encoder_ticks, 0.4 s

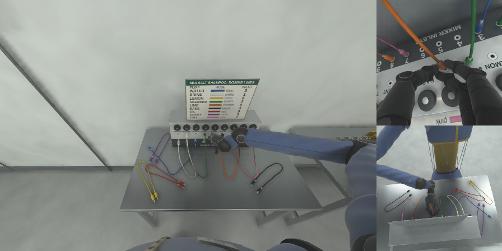R joints 60 53 -86 123 -40 -70 57, 754 -222 1042, 76 -6 -65, 28 93 25, 0, tips 0 -11 177, 15 19 178, -15 1 174. Torso joints 927. Base. Camera 140 -9 1748, 73 -1 -68, -1 -100 0
2728,2649,1065,3450,1589,1251,2698,0,0,-11,177,15,19,178,-15,1,174,927,0,0,2048

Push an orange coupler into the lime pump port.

2707,2621,1114,3432,1481,1236,2782,0,0,0,172,15,1,171,-15,-1,173,927,0,0,2048
